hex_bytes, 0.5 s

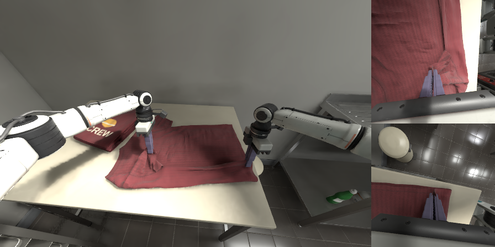R 287 522 302, 0 98 -20, 0 -20 -98, 3. L -172 504 365, 0 97 -26, 0 -26 -97, 4. Base. Head 0 42. Camera 560, 0 67 74, 100 0 0

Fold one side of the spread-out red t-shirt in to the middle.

7FF7BC83A7E57FE801CC780975E8AE7F98047FFC3F800800800800800
